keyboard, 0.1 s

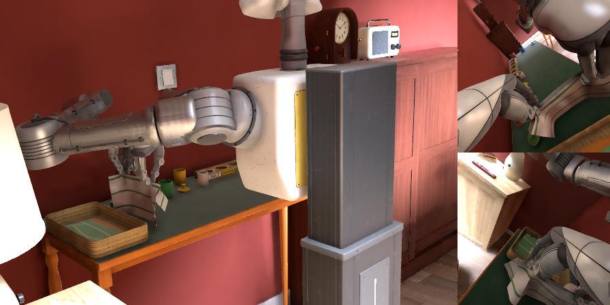R -242 444 1493, 0 100 0, -75 0 -66, 0, tips 19 50 132, 25 62 134, 5 53 135, -12 54 132. L -348 445 1601, 0 100 1, -74 1 -67, 0, tips 19 -51 133, 25 -64 135, 7 -52 136, -11 -52 132. Base. Camera 596, -1 24 97, 100 4 0

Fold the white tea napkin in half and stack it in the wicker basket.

-
